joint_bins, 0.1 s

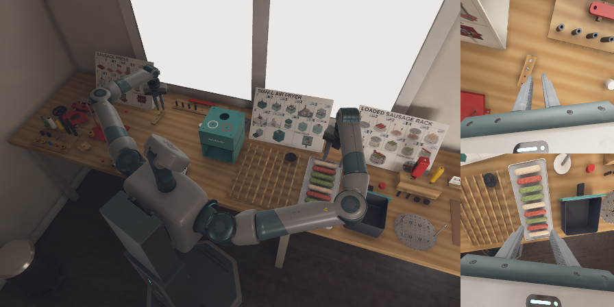R joints 111 53 -92 86 -78 105 -145, 624 -399 318, 0 0 -100, 0 -100 0, 62. L joints 104 71 -114 74 98 -81 40, 570 657 95, -1 -1 -100, 62 -78 1, 21. Torso joints 665. Base. Camera -294 -598 1446, 48 40 -78, 61 -79 -4

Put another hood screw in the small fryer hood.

128 128 128 128 128 128 128 124 124 128 128 125 129 131 126 41 128 128 128 128
